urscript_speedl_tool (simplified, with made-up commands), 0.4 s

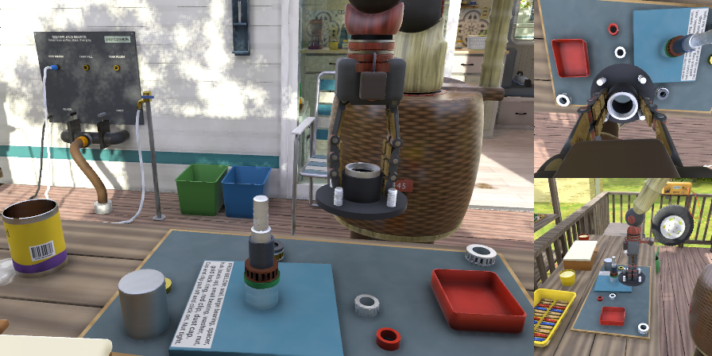R 144 223 622, 0 100 -1, -100 0 7, 60. Camera 400, 0 34 94, 100 1 0

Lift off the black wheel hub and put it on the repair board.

speedl(in_tool([-0.064, -0.091, 0.188, 0.00, 0.00, 0.00]), a=5)
rq_move(158)
